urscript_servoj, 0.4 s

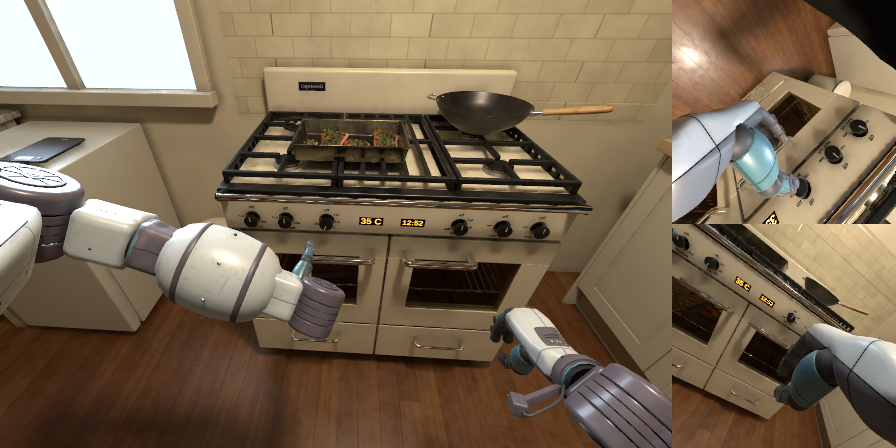R joints 55 51 -43 129 13 -60 48, 667 -151 771, 33 8 -94, 91 26 34, 18, tips 21 39 153, 30 77 155, 6 77 154. L joints 110 52 -113 121 13 -90 -83, 724 311 794, 95 32 1, 8 -28 96, 60, tips 22 -17 153, 30 -98 155, 6 -98 155. Torso joints 359. Base. Head 22 37. Camera 239 33 1322, 74 30 -60, 38 -93 0
servoj([0.9534, 0.8890, -0.7481, 2.2434, 0.2300, -1.0438, 0.8361]) # right
rq_move(217) # right
set_thumb([0.021, 0.039, 0.153]) # right
set_index([0.030, 0.077, 0.155]) # right
set_middle([0.006, 0.077, 0.154]) # right
servoj([1.9256, 0.9060, -1.9641, 2.1067, 0.2318, -1.5651, -1.4467]) # left
rq_move(126) # left
set_thumb([0.022, -0.017, 0.153]) # left
set_index([0.030, -0.098, 0.155]) # left
set_middle([0.006, -0.098, 0.155]) # left
set_torso([0.359])
set_base([0.000, 0.000, 0.0000])
set_head([0.3846, 0.6465])

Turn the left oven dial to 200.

halt
